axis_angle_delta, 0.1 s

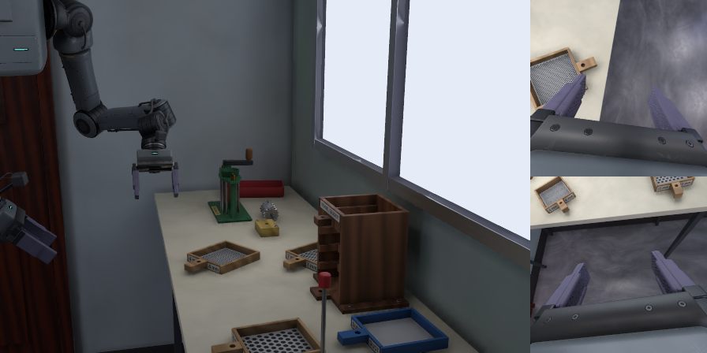R 503 -148 990, 39 63 -67, 85 -52 0, 94. L 380 253 1002, 47 -37 -80, -61 -79 2, 94. Base. Camera 1559 -746 1408, -61 76 -23, 78 62 0

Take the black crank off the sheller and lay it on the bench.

right position: 0.0 0.0 0.0
left position: 0.0 0.3 -0.1; rotation: 0.18 0.68 0.71 0.7; gripper: 5.4
base: 0.0 0.0 0.0
